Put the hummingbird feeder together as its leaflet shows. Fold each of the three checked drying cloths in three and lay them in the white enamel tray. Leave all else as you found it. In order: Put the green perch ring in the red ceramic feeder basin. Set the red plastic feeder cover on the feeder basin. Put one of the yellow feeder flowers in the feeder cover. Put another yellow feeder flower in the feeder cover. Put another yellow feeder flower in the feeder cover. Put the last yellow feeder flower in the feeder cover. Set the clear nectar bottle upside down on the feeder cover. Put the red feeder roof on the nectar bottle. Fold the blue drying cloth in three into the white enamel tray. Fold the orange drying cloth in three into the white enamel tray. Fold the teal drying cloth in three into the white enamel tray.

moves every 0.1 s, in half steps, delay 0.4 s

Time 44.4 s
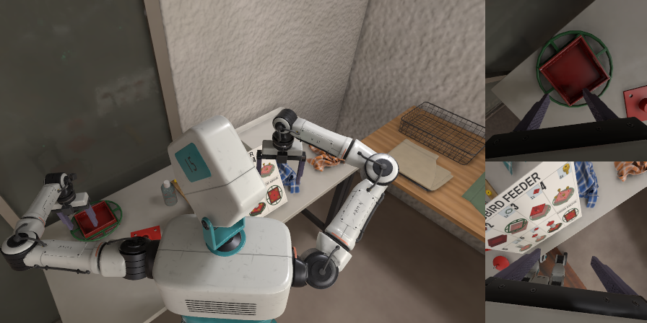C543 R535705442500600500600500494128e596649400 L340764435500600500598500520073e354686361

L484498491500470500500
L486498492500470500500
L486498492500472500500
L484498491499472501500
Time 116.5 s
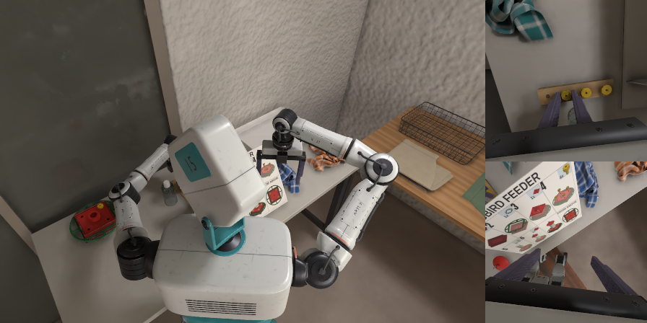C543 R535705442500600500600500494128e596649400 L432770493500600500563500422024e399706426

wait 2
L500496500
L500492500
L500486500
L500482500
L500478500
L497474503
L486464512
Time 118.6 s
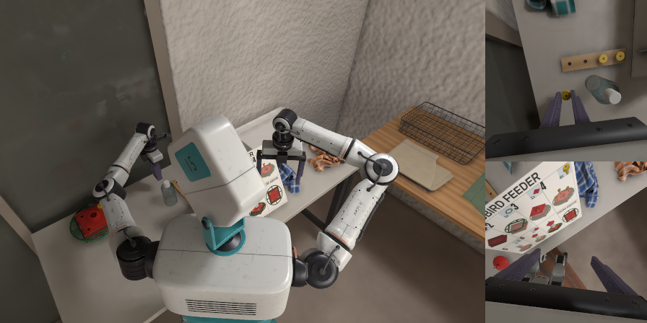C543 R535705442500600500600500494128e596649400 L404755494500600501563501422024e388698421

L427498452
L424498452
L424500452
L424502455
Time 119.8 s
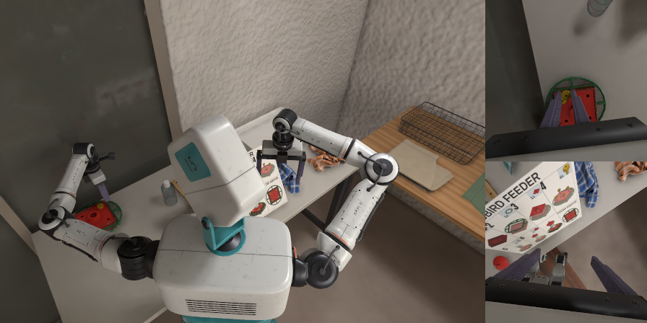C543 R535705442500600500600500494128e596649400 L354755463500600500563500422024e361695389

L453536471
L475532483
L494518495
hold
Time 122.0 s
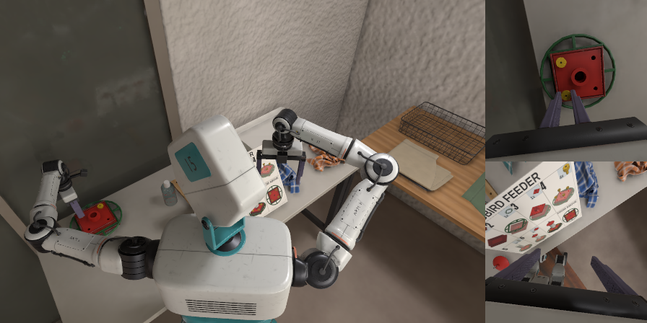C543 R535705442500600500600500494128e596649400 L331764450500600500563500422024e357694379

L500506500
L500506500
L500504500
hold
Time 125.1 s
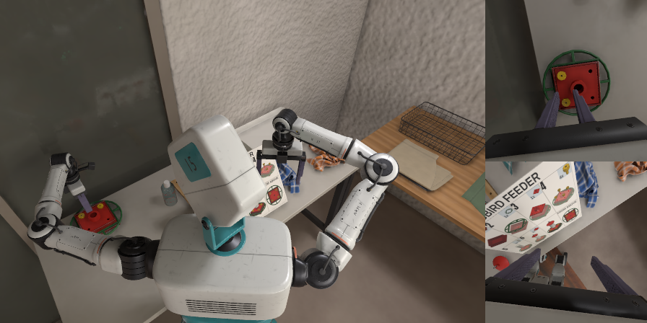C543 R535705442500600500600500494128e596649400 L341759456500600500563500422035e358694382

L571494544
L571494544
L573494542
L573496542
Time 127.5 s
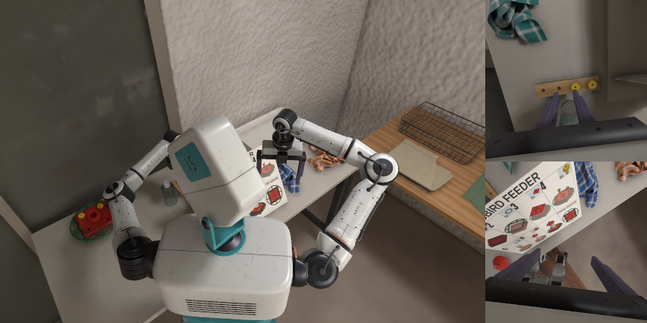C543 R535705442500600500600500494128e596649400 L436761487500600500563500422035e396704424

hold
hold
hold
hold
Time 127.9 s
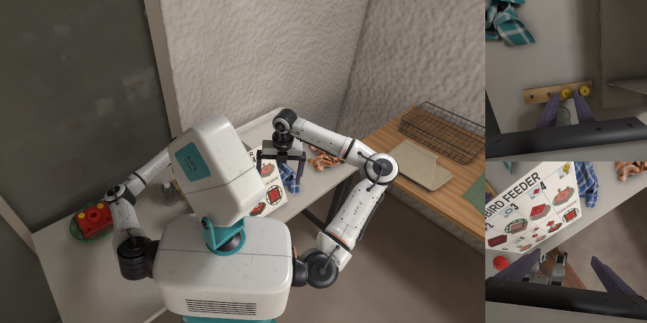C543 R535705442500600500600500494128e596649400 L440766484500600500563500423035e396707423

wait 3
L499508499
L499514499
L499516499
L500514500
L500510500
L500506500
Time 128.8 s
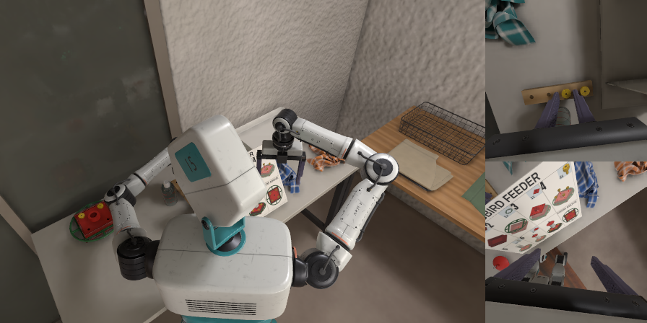C543 R535705442500600500600500494128e596649400 L440767484501600500563499423035e396708423

L500504500
L500504500
hold
hold
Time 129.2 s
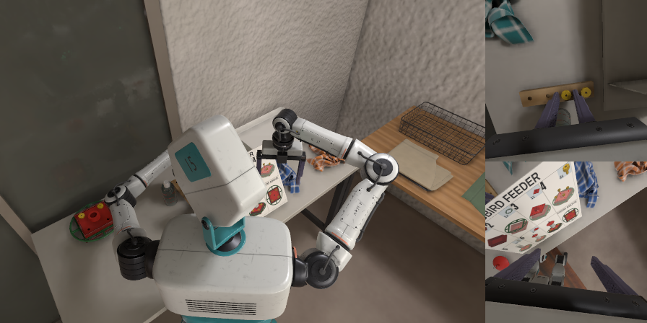C543 R535705442500600500600500494128e596649400 L440769484501600500563499423035e396709423

hold
L500500500501500501493
hold
hold
hold
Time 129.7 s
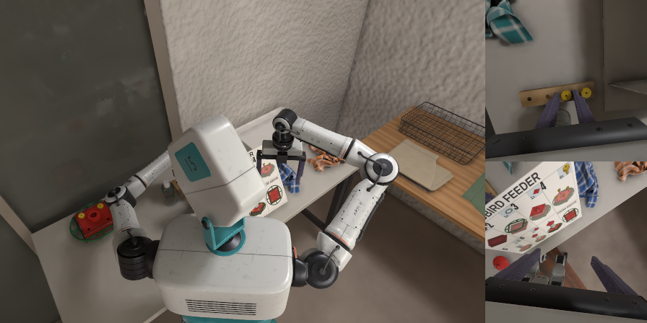C543 R535705442500600500600500494128e596649400 L440770484501600500563499423035e396709423

hold
hold
hold
L500500500500500500493
hold
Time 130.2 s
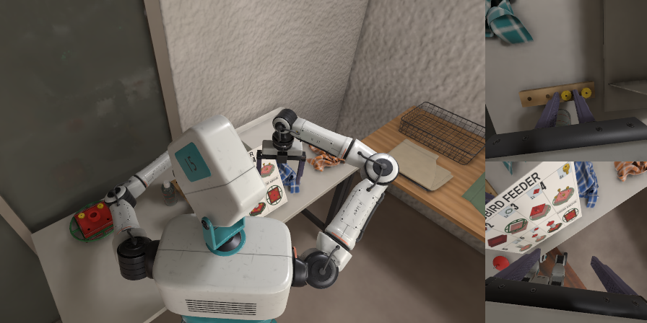C543 R535705442500600500600500494128e596649400 L440770484500600500563500422035e396709423

L500500500500500500493
hold
L500500500500500500493
hold
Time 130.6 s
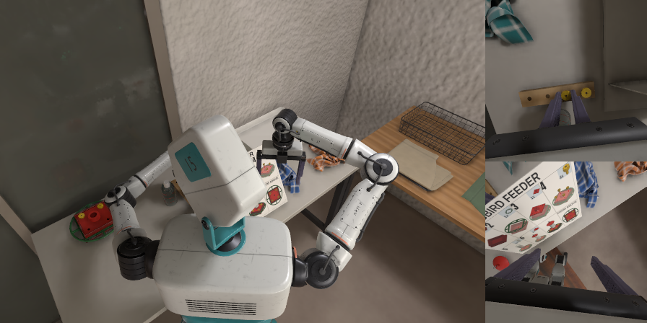C543 R535705442500600500600500494128e596649400 L440770484500600500563500423024e396709423

hold
L500496500
L500490500
L500484500
L500482500
L500480500
L497476503
L486464515
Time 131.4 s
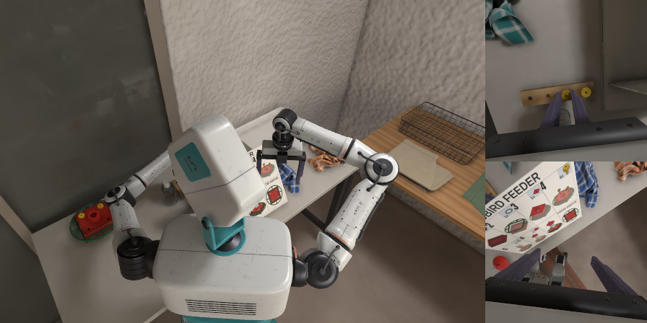C543 R535705442500600500600500494128e596649400 L440769484500600500563500422024e396709423

L472458531
L457468547
L443482559
L434490557
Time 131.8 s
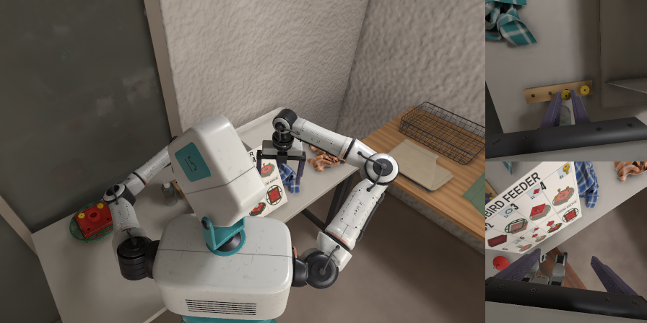C543 R535705442500600500600500494128e596649400 L439764484500600500563500422024e396707423

L430492547
L422492523
L414492499
L413494477
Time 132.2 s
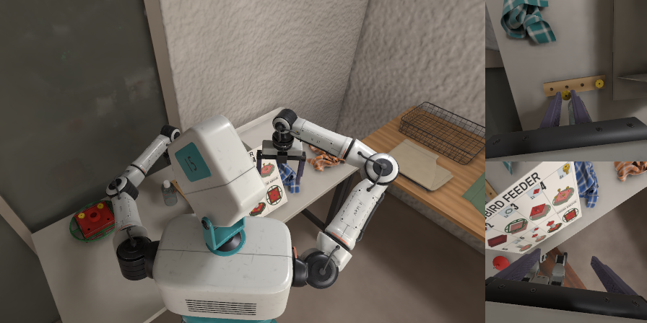C543 R535705442500600500600500494128e596649400 L429758495501600499563499423024e399701426

L420496460
L423498451
L424498449
L424498449
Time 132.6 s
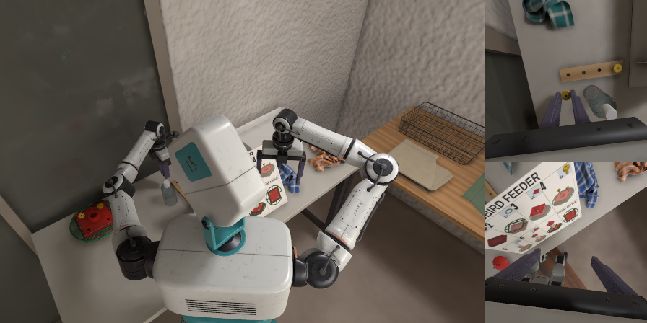C543 R535705442500600500600500494128e596649400 L412756498500600500563500422024e397697426

L424498449
L423496451
L424496449
L430498444
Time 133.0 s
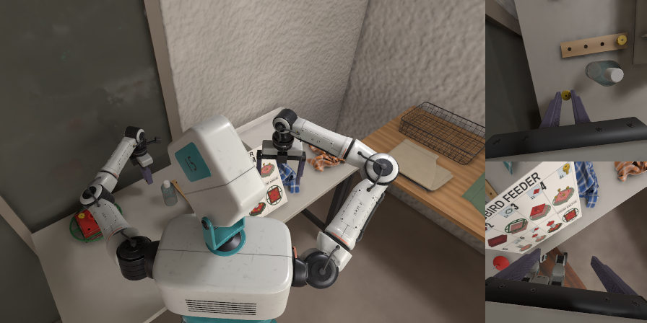C543 R535705442500600500600500494128e596649400 L395755488500600501563501422024e381699416

L436502436
L442502430
L446502429
L447502427499500499500
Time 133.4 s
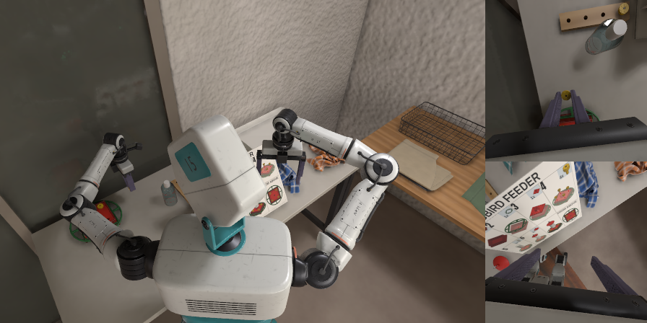C543 R535705442500600500600500494128e596649400 L378754477500600501563501422024e370698404

L449502426
L447502424
L446502426
L446502426
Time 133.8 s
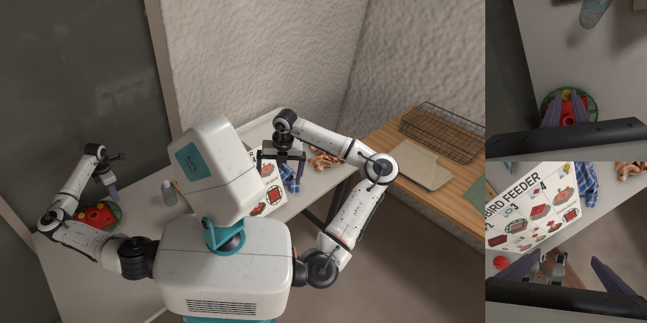C543 R535705442500600500600500494128e596649400 L365755462500600501563501422024e361696389

L449506429
L454522441
L463536458
L479532478
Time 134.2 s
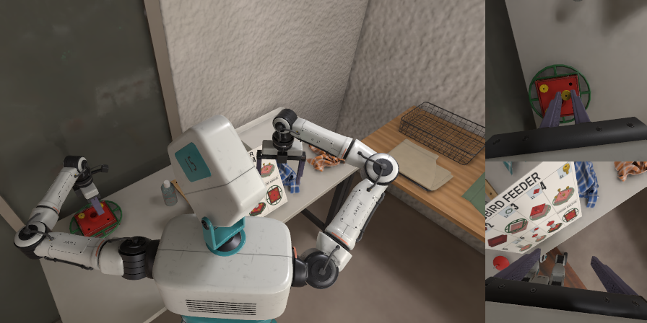C543 R535705442500600500600500494128e596649400 L353755446500600501563500422024e355690372

L493518493
hold
hold
hold
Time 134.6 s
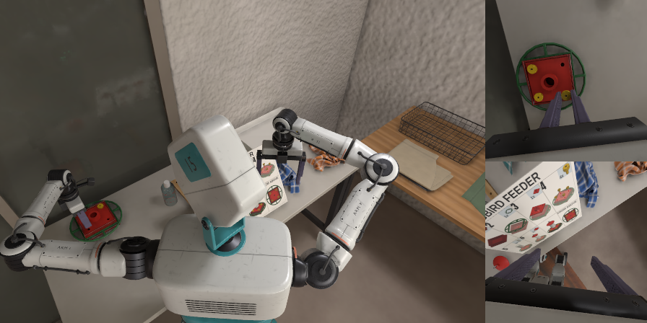C543 R535705442500600500600500494128e596649400 L344761434500600500563500422024e354685360

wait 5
L500504500
L500506500
L500508500
L500506500
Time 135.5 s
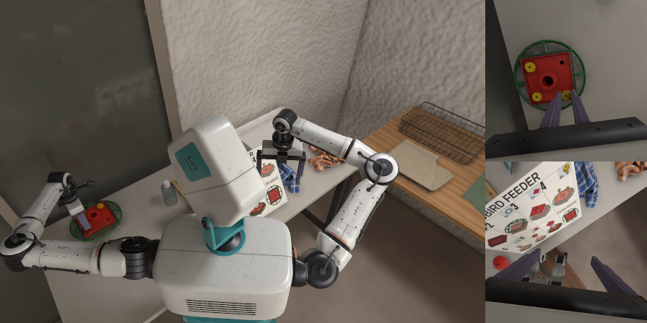C543 R535705442500600500600500494128e596649400 L344762434500600500563500422024e354684360

L501506499
L501506499
L500506500
L500506500
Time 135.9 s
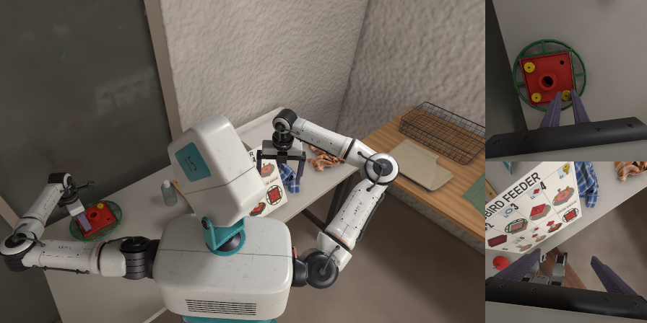C543 R535705442500600500600500494128e596649400 L344763434500600500563500422024e354685360

L500506500
L500506500
L500508500
L500508500
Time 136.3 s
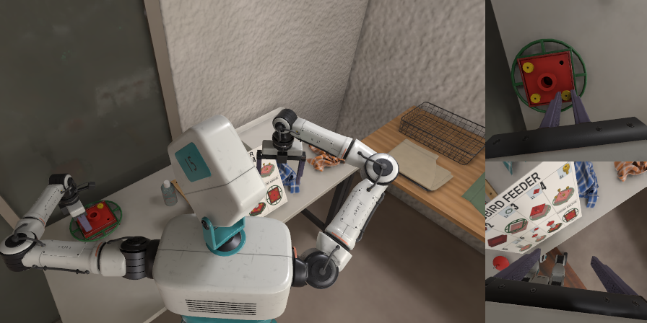C543 R535705442500600500600500494128e596649400 L344765434500600500563500422024e354685360

hold
hold
hold
L500502500
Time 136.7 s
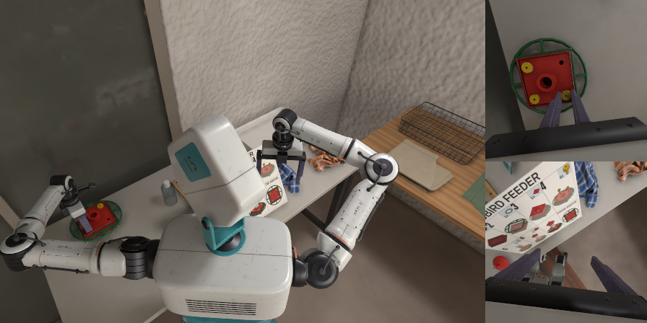C543 R535705442500600500600500494128e596649400 L344766434500600500563500422024e354685360

L500504500
L500506500
L500506500
L500506500
L500508500
hold
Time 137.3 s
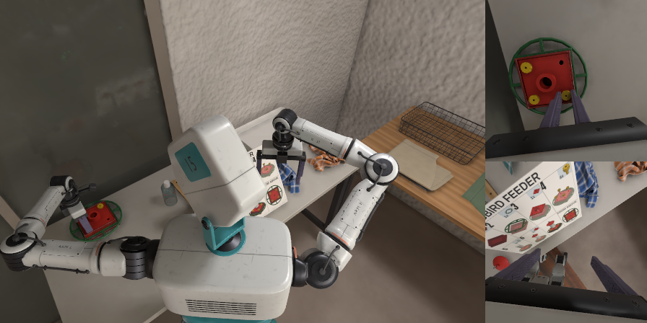C543 R535705442500600500600500494128e596649400 L344767434500600500563500422024e354685361

L500510500
hold
hold
L500506500500500500511
L500502500
L500500500
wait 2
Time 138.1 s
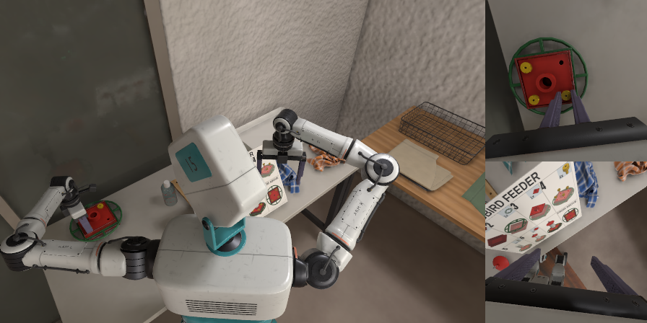C543 R535705442500600500600500494128e596649400 L344767434500600500563500423024e354685361

hold
hold
L500484500
L502468504
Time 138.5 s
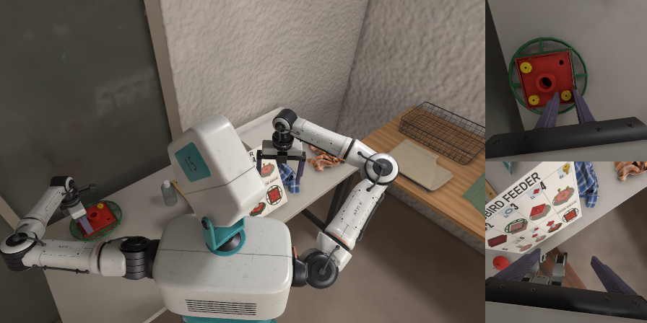C543 R535705442500600500600500494128e596649400 L344767434500600500563500423035e354685360

L512462516
L526466534
L538478551
L545488560
L547494565
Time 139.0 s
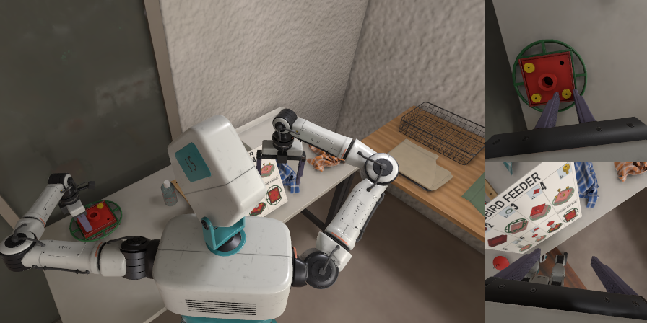C543 R535705442500600500600500494128e596649400 L344763435500600501563500423035e354684360

L547494565
L548494566
L548494566
L548496566
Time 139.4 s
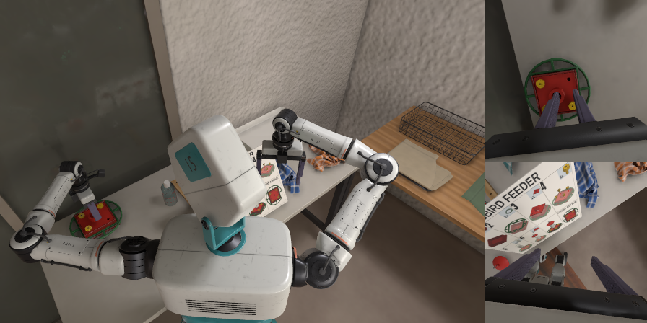C543 R535705442500600500600500494128e596649400 L353758446500600500563500422035e354689369

L548496563e530512571
L549494564e533506565
L549494564
L552498559
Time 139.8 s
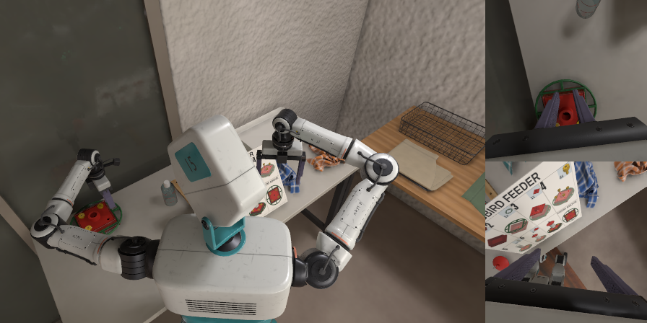C543 R535705442500600500600500494128e596649400 L364757460500600500563500423035e358696383

L559500551
L564500548
L567502545
L568502544
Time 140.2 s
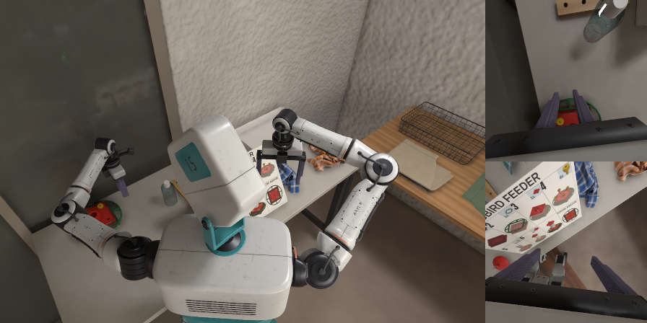C543 R535705442500600500600500494128e596649400 L375756474500600500563500422035e366698398

L568504544
L567502545
L567502545
L568502544
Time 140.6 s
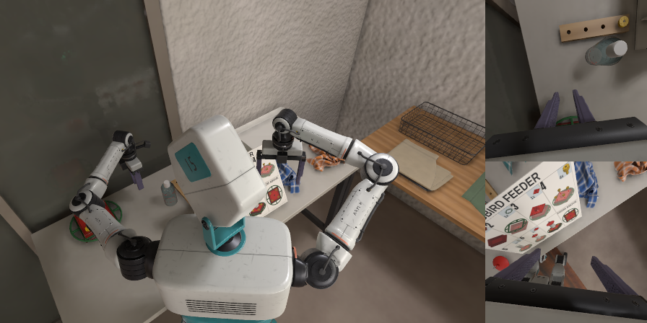C543 R535705442500600500600500494128e596649400 L389756484500600500563500422035e375699410

L568502538
L567504510
L567504480
L566506463
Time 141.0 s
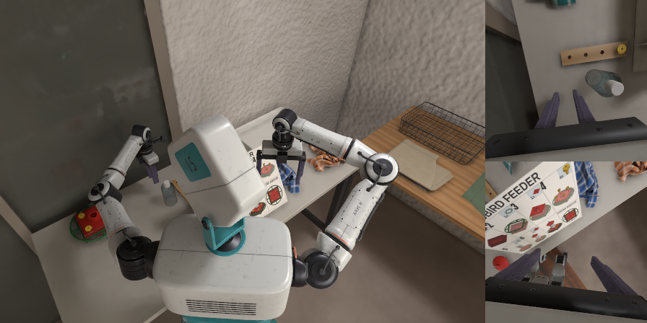C543 R535705442500600500600500494128e596649400 L404757494500600500563500423035e387699420

L568506459
L569506457
L569506455
L567506456
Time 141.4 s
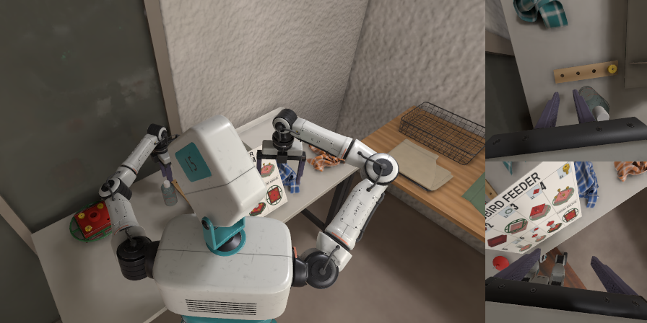C543 R535705442500600500600500494128e596649400 L419757494500600501563501422035e394700424

L567508456
L565516456
L558526458
L538530470
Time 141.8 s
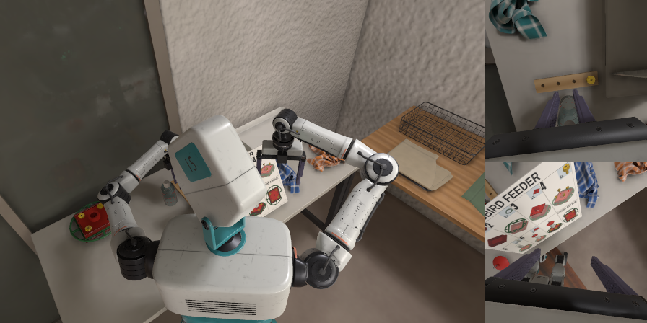C543 R535705442500600500600500494128e596649400 L434759484500600501563501423035e392703422

L519528485
L505518494
L501506499
hold
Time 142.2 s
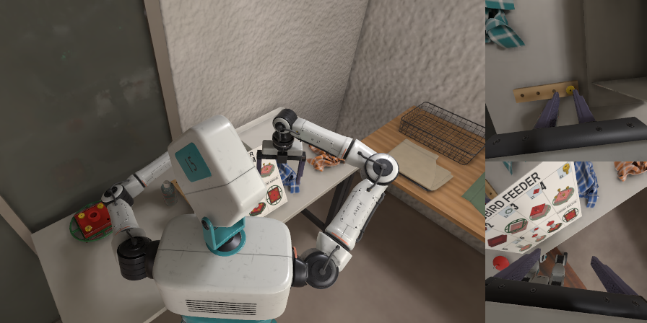C543 R535705442500600500600500494128e596649400 L447763475500600501563501422035e394707422

hold
hold
hold
hold
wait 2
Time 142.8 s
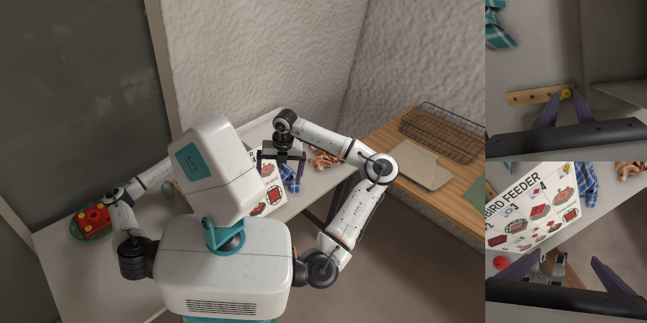C543 R535705442500600500600500494128e596649400 L448766474500600500563500422035e394709422

L500508500
L499514499
L499516499
L500514500
L500510500
L500506500
L500504500
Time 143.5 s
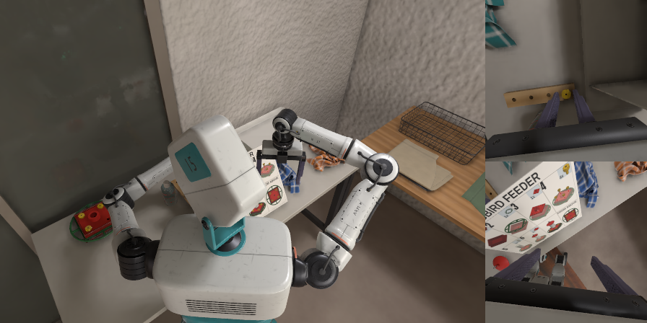C543 R535705442500600500600500494128e596649400 L448768474500600500563500422035e394710422

L500504500
hold
hold
hold
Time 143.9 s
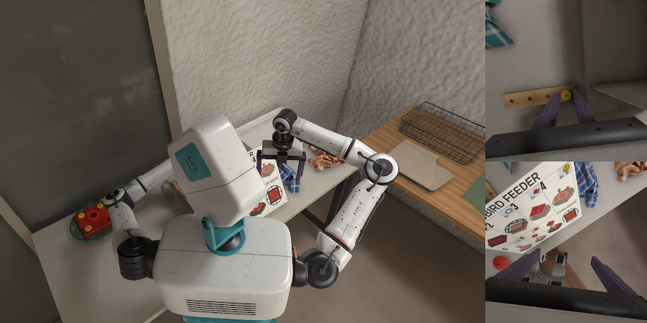C543 R535705442500600500600500494128e596649400 L448770474500600500563500422035e394711421

L500500500500500500493
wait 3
L500498500500500500493
hold
L500500500500500500493
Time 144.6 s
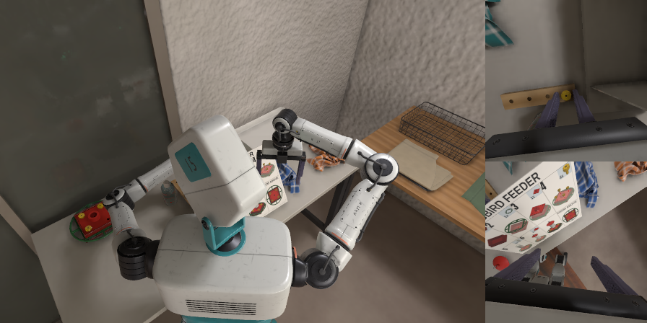C543 R535705442500600500600500494128e596649400 L448770474500600500563500422035e394711421

hold
L500500500500500500493
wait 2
L500496500
L500492500
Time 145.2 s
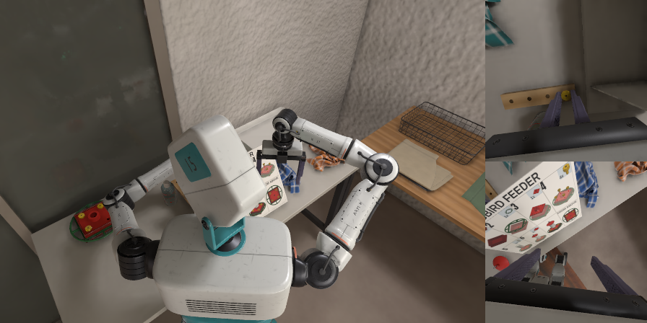C543 R535705442500600500600500494128e596649400 L448770474500600500563500422024e394711421

L500486500
L500482500
L500480500
L497476503
L488466513
L474460528
